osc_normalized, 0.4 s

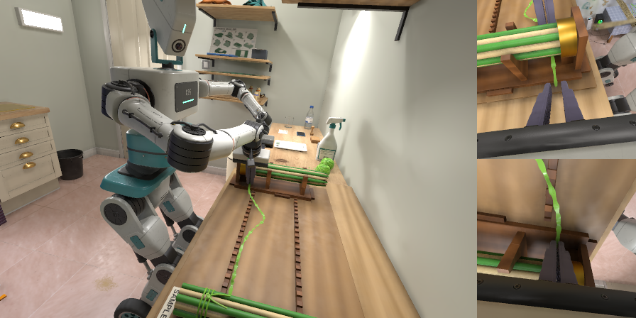R 413 6 46, 1 42 -91, -100 1 0, 3. L 414 122 50, -1 -67 -75, -100 2 0, 20. Base. Camera 495 -810 467, -16 91 -38, 98 20 8

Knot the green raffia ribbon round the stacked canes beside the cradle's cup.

[0.000, 0.000, 0.000, 0.000, 0.000, 0.000, 1.00, 0.004, -0.079, -0.096, 0.000, 0.000, 0.000, 0.69, 0.000, 0.000, 0.000]
